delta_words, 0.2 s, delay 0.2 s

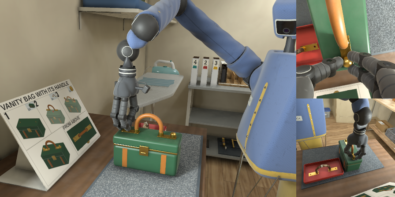R -64 335 833, 0 100 -1, -48 -1 -88, 7, tips 0 -16 176, 15 12 177, -15 15 178. Camera 496, 1 27 96, 100 -5 0

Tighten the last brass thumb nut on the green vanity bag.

R right 1 near 2 cw 36 close 7t500505498i500497499m500495498
